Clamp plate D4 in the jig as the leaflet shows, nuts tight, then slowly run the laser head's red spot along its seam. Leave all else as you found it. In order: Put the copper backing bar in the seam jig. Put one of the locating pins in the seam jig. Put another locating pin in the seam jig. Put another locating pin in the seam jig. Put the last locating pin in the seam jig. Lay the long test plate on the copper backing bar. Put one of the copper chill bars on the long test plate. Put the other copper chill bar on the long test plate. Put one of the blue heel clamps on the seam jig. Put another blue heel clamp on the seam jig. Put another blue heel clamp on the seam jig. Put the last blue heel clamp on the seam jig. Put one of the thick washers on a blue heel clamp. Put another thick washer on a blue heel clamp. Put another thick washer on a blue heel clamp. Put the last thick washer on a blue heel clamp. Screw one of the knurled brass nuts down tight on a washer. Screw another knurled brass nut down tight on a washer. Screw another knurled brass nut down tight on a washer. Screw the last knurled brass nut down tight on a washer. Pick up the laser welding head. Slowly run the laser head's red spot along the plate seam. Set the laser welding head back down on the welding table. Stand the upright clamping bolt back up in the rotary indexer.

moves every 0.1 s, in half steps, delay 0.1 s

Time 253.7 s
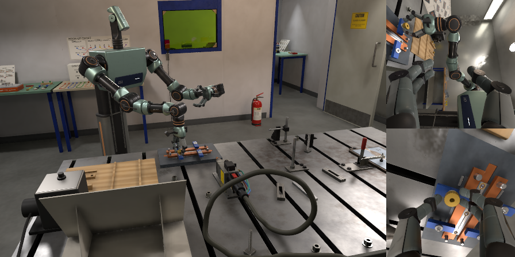C520 R477661601499600500446500584033t500474645i512525647m488524647e407601639 L500605668434504425492400502064t500541646i512460647m488460647e471615752

hold
hold
R496498501500502500500t500502500i500497500m500497500
Rt500505500i500495500m500494500
R496498499500504498500i500495500
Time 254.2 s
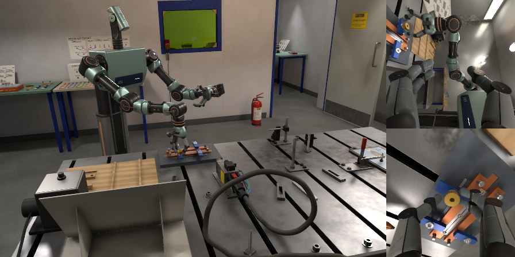C520 R478661601500600500427500568032t500475645i512524647m488524647e407601639 L500605668434504425492400502064t500541646i512460647m488460647e471615752

R496498499500512498500t500505500i500495500m500494500
R496498499500550500500t500505500i500495500m500499500
R496498499500590500500t500501500i500499500m500498499
R496498499500612500500t500509497i500493498m500491497
R496498499500614500500t500517493i500487495m500484494
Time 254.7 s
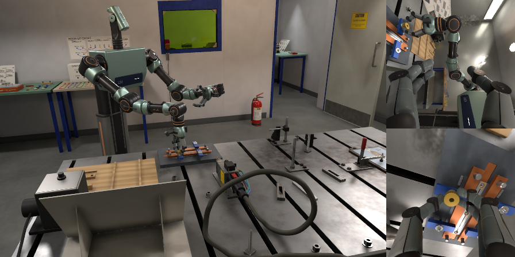C520 R477661601500600500456500590023t500480646i512520647m488521647e407601639 L500605668434504425492400502064t500541646i512460647m488460647e471615752

R496498499500616500500t500518492i500486494m500483494
R496498499500614500500t500521490i500484493m500482493
R496496501500616500500t500523489i500482493m500480492
R496496501500618500500
R496496501500614500500
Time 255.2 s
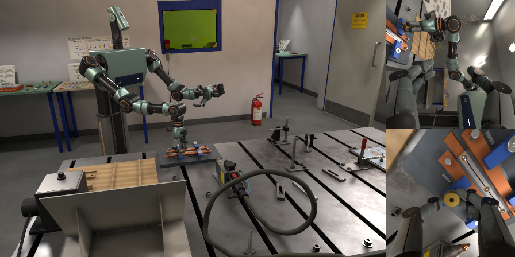C520 R477662601500600500557500582020t500482645i512518646m488519647e407601639 L500605668434504425492400502064t500541646i512460647m488460647e471615752

R496496501500616500500
R496496501500616500500
R498496502498614500500
R498496502498616500500
R498496502500616500500
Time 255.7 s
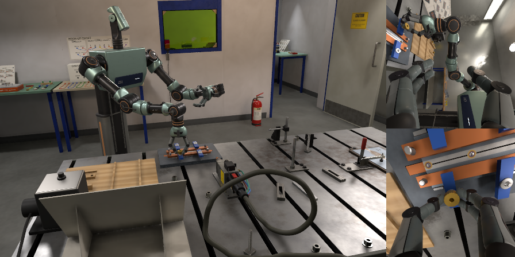C520 R477662601500600500600500492020t500481645i512518646m488518646e406602640 L500605668434504425492400502064t500541646i512460647m488460647e471615752

R498496502500616500500
R498496502500616500500
R500496502500616500500
R500496502500616500500
R500496500500616500500
